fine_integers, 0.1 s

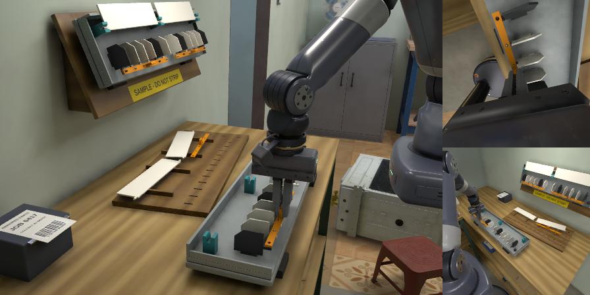R 383 388 87, -1 -2 -100, 100 0 -1, 5. Base. Camera 265 1096 467, 30 -89 -34, -94 -33 2
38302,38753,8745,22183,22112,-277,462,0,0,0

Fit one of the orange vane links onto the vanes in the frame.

38292,38701,8368,22215,22143,-117,13,-4,4,0
